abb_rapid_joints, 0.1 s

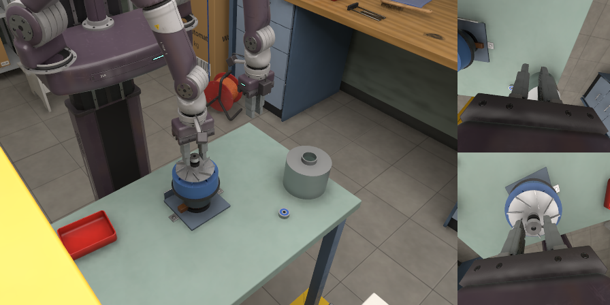R joints -31 37 31 91 0 21 -138, 390 10 188, -1 0 -100, -20 -98 1, 36. L joints 11 24 35 111 -1 10 -10, 358 248 211, 0 0 -100, 0 100 0, 21. Torso joints 876. Base. Camera 1041 -425 886, -57 49 -66, 64 77 2
T_ROB_R: MoveAbsJ [-30.9,37.3,30.9,90.9,0.5,21.5,-138.2], vmax, fine, tool0;
T_ROB_R: g_MoveTo 36.0;
T_ROB_L: MoveAbsJ [11.1,24.4,34.7,110.8,-0.6,9.9,-10.4], vmax, fine, tool0;
T_ROB_L: g_MoveTo 20.6;
Set_torso [876.2];
Set_base [0.0,0.0,0.0];

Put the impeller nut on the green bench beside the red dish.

T_ROB_R: MoveAbsJ [-31.1,37.5,30.7,90.6,0.3,22.0,-108.9], vmax, fine, tool0;
Set_base [0.1,0.1,0.0];
